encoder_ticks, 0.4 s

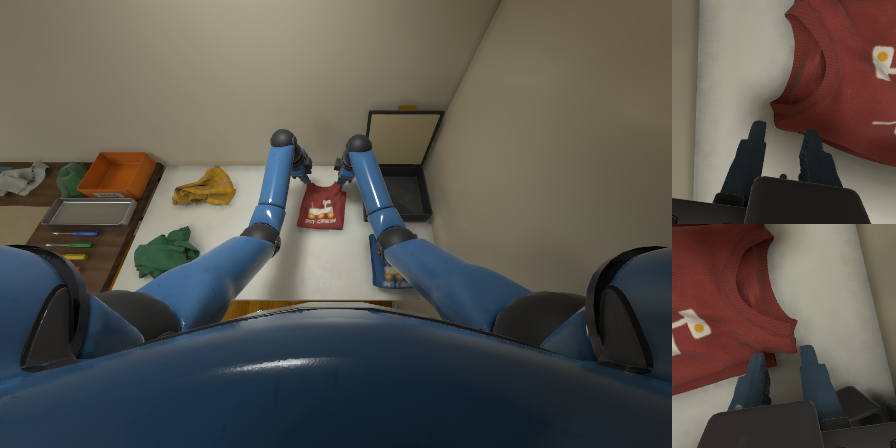R joints -16 33 69 8 -85 -67, 662 -19 100, 23 22 -95, 97 -14 20, 28. L joints -6 33 69 10 -90 -87, 671 117 100, 19 -20 -96, -98 4 -20, 31. Torso joints 685. Base. Head 0 63. Camera 99 1 811, 45 0 -89, 0 -100 0
1869,2425,2829,2144,1077,1286,28,1982,2426,2833,2164,1025,1061,31,685,0,0,2048,2050,2764

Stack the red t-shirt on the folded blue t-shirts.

1870,2429,2819,2144,1081,1285,28,1983,2430,2823,2164,1029,1060,31,685,-81,-10,2048,2050,2764
